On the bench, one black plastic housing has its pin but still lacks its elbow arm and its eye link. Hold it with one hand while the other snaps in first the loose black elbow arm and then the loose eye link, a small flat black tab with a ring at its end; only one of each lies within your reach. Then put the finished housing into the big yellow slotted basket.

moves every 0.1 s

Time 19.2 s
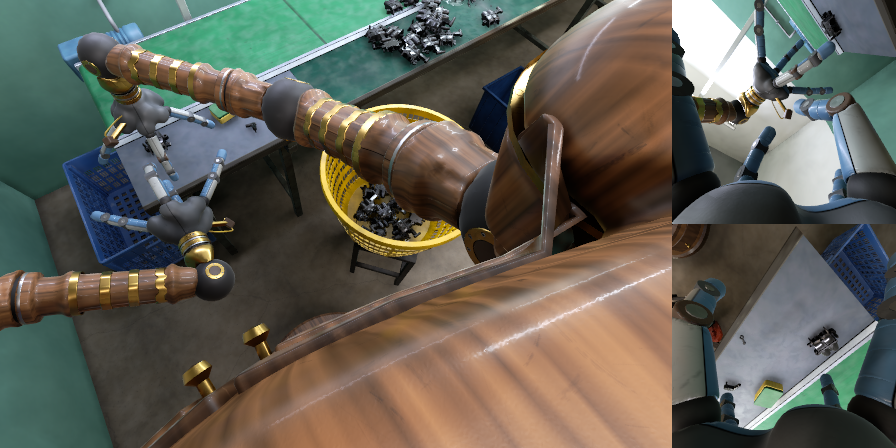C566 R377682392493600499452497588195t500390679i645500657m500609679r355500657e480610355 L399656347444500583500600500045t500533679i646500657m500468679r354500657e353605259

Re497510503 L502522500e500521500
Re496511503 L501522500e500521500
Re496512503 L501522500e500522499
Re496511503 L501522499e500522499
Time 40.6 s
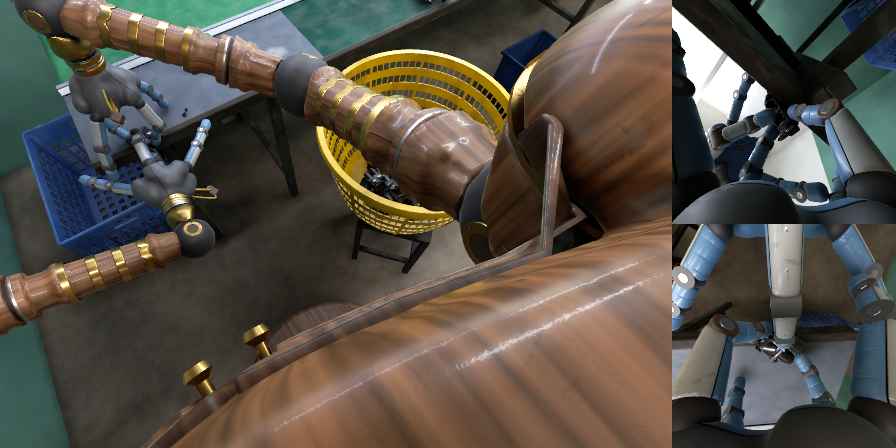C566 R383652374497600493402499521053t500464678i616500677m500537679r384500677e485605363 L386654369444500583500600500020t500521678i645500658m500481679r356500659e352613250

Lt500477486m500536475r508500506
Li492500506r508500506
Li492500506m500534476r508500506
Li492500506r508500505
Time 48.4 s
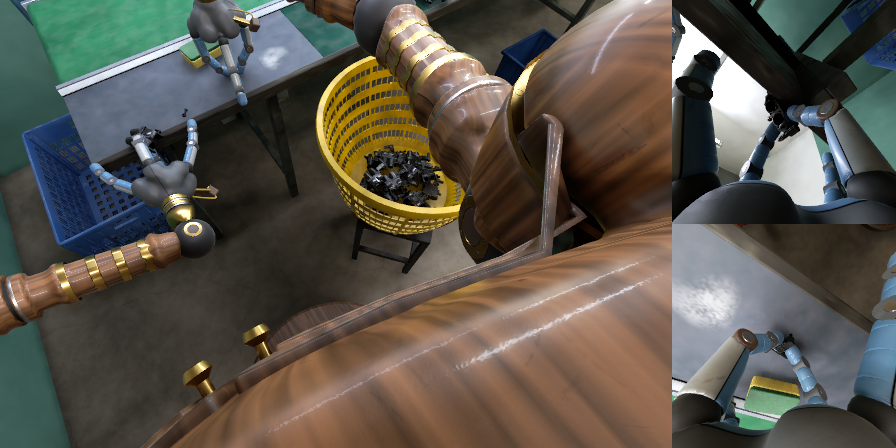C566 R430653431502600496406500466010t500486680i646500658m500516680r355500658e520589384 L386655369444500583500600500018t500520677i616500677m500482678r384500677e351613250

R501499499t500505497i499500501m500492496r501500501
Rt500514490i494500505m500479486r506500505
Rt500522483i493500506m500468475r508500506
Rt500524483i492500506m500467475r508500506
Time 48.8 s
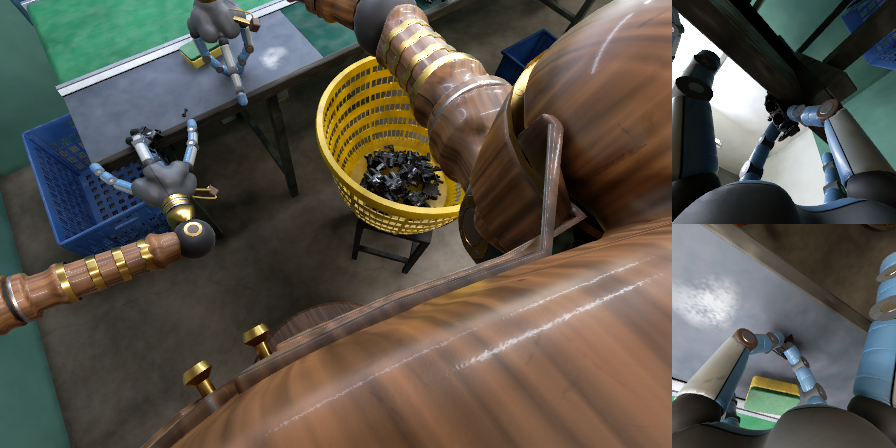C566 R430653431502600496406500466006t500487678i641500662m500513678r361500663e520589384 L386655369444500583500600500018t500520677i616500677m500482678r384500677e351613250

Ri492500506r508500506
Ri492500506r508500505
Ri492500505r508500505
Ri492500505r508500505
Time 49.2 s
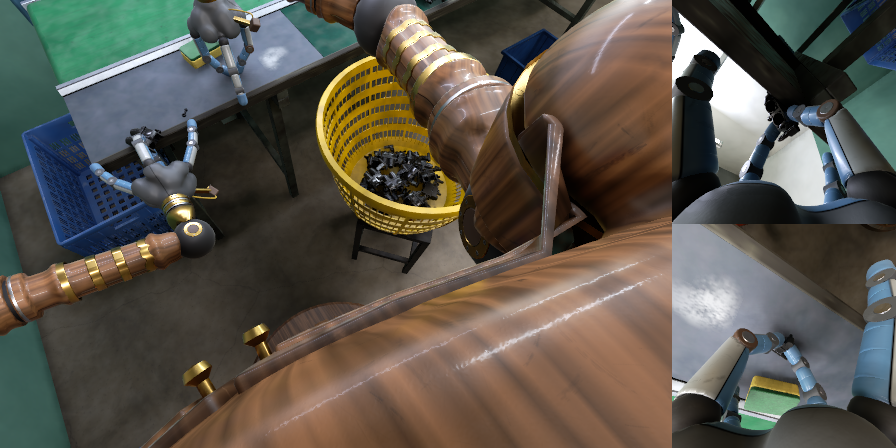C566 R430653431502600496406500466006t500487678i631500669m500513678r370500669e520589384 L386655369444500583500600500018t500520677i616500677m500482678r384500677e351613250

Ri492500505r508500505
R500497499i492500505r508500504
R500487499i491500505r508500504
R500473499r507500504
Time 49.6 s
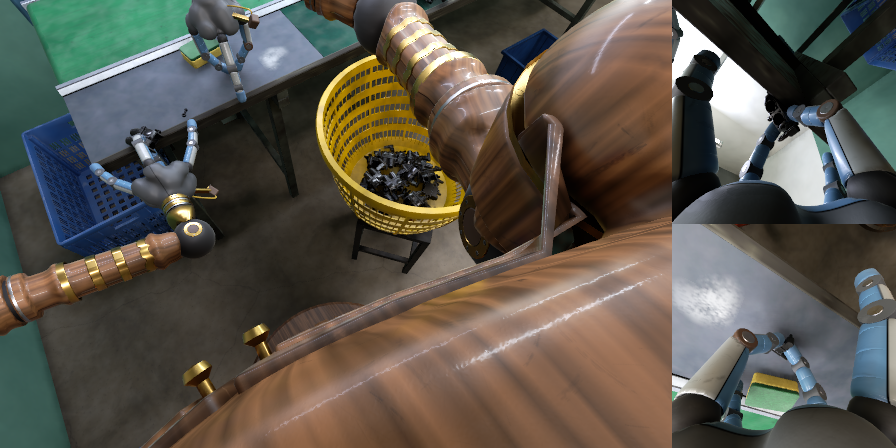C567 R430649431502600496406500466006t500487678i621500675m500513678r379500674e520589384 L387655368444500583500600500018t500519677i616500677m500482678r384500677e352613250

R501457499e497478504
R499449497500501500500i496500502r504500503e494471505
R488454487502504501500
R475468475504508501500
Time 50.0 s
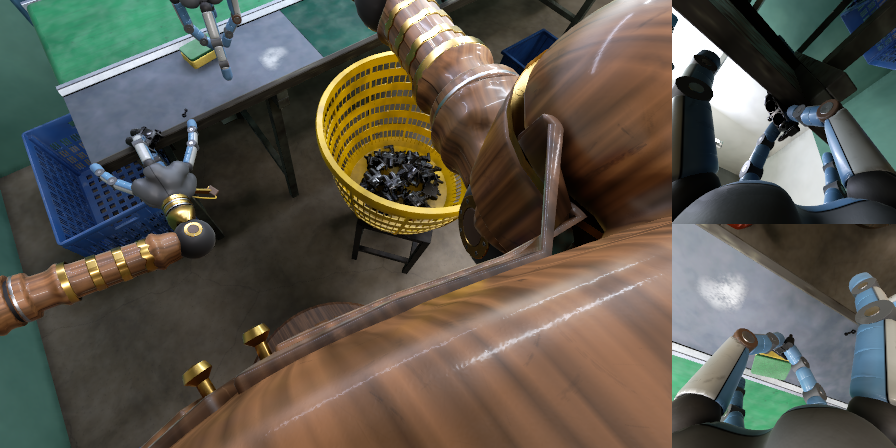C566 R426630428500600499404500471006t500487678i617500677m500513678r383500677e520579386 L386655368444500583500600500018t500520677i616500677m500482678r384500677e351613250

R466484466506511501500
R461494461507512501500
R459499458507512501500e470502492
R459500458507513501500e467500490
